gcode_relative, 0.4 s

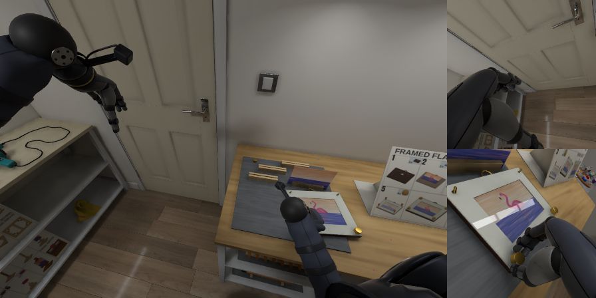R 315 -387 49, 0 0 -100, -3 -100 0, 17, tips 14 30 125, 23 62 126, 6 62 126, -10 43 56, -22 42 51. L 610 143 441, 0 0 -100, -100 0 0, 96, tips 15 12 123, 21 -106 124, 4 -106 125, -13 -107 122, -28 -104 102. Base. Camera 131 -23 686, 72 -21 -66, -28 -96 0

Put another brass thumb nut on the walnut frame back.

T1 G91 G1 X-0.8 Y0.4 Z-1.4 A0.2 B0.0 C39.8 S30.7
T1 M100 (thumb) 0.0 -5.3 0.2
T1 M100 (index) 0.0 6.1 0.3
T1 M100 (middle) 0.0 8.3 0.5
T1 M100 (ring) 0.1 -3.4 2.7
T1 M100 (little) 0.3 -2.2 2.3
